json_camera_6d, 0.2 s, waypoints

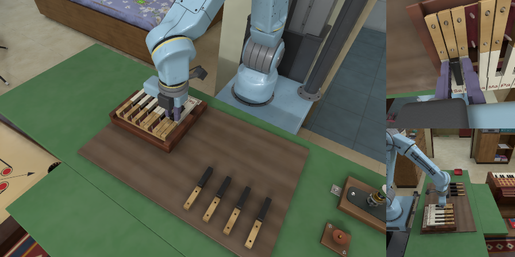R -46 -35 620, -1 65 76, -85 -41 33, 17. Camera 520, 1 -65 -76
{"arm": {"position": [-0.046, -0.035, 0.620], "rotation": [-0.527, 0.645, -0.554, -0.850, -0.408, 0.333], "gripper": 0.017}}

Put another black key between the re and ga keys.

{"arm": {"position": [-0.046, -0.038, 0.616], "rotation": [-0.527, 0.645, -0.553, -0.850, -0.409, 0.334], "gripper": 0.017}}
